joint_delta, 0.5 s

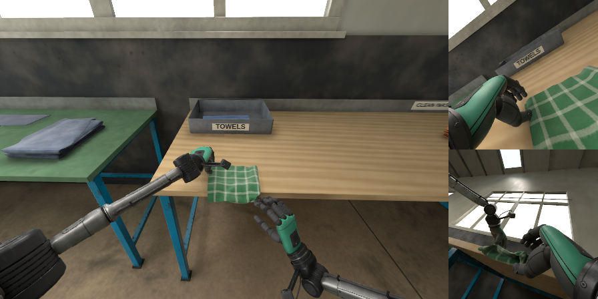R joints 49 46 -86 81 61 71 -3, 543 -107 -10, 76 65 -7, 9 1 100, 47, tips 15 16 125, 21 78 126, 4 78 126, -13 78 121, -27 80 109. L joints 69 24 -64 78 11 -47 63, 732 54 25, 42 -15 -89, -90 2 -43, 30, tips 15 -24 124, 21 -70 125, 4 -70 125, -12 -69 122, -27 -72 109. Torso joints 179. Base. Head 0 20. Camera 187 0 444, 85 0 -53, 0 -100 0

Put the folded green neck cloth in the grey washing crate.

R505494500481494502518509t500494500i500505500m500506500r500506500l500507500 L499499499497498502501504t500504501m500500500l500499500 B500500500 E500500
